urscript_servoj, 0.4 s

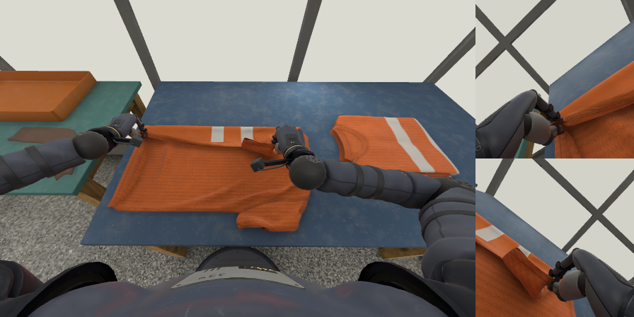R joints 51 46 -75 138 -2 -91 79, 482 -131 882, 45 0 -89, 89 0 45, 0, tips 14 38 124, 25 49 125, 6 50 125, -10 43 56, -22 42 51. L joints 66 78 -88 114 11 -36 81, 573 361 847, 42 -1 -91, -91 0 -42, 0, tips 14 -34 125, 23 -48 125, 7 -49 126, -10 -43 56, -22 -42 51. Torso joints 615. Base. Head 0 55. Camera 122 0 1315, 57 0 -82, 0 -100 0
servoj([0.8815, 0.8093, -1.3015, 2.4128, -0.0383, -1.5804, 1.3846]) # right
rq_move(255) # right
set_thumb([0.014, 0.038, 0.124]) # right
set_index([0.025, 0.049, 0.125]) # right
set_middle([0.006, 0.050, 0.125]) # right
set_ring([-0.010, 0.043, 0.056]) # right
set_little([-0.022, 0.042, 0.051]) # right
servoj([1.1468, 1.3545, -1.5322, 1.9817, 0.1856, -0.6303, 1.4138]) # left
rq_move(255) # left
set_thumb([0.014, -0.034, 0.125]) # left
set_index([0.023, -0.048, 0.125]) # left
set_middle([0.007, -0.049, 0.126]) # left
set_ring([-0.010, -0.043, 0.056]) # left
set_little([-0.022, -0.042, 0.051]) # left
set_torso([0.615])
set_base([0.000, 0.000, 0.0000])
set_head([-0.0007, 0.9610])

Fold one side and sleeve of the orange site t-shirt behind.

servoj([0.7628, 0.8203, -1.4039, 2.3836, -0.2698, -1.5288, 1.4637]) # right
set_thumb([0.019, 0.073, 0.107]) # right
set_index([0.018, 0.033, 0.117]) # right
set_middle([0.004, 0.034, 0.115]) # right
set_ring([-0.010, 0.042, 0.056]) # right
set_little([-0.021, 0.041, 0.051]) # right
servoj([1.0177, 1.3635, -1.5039, 1.9936, -0.1352, -0.6269, 1.6677]) # left
set_thumb([0.019, -0.069, 0.108]) # left
set_index([0.018, -0.032, 0.117]) # left
set_middle([0.004, -0.031, 0.115]) # left
set_ring([-0.010, -0.042, 0.056]) # left
set_little([-0.021, -0.041, 0.051]) # left
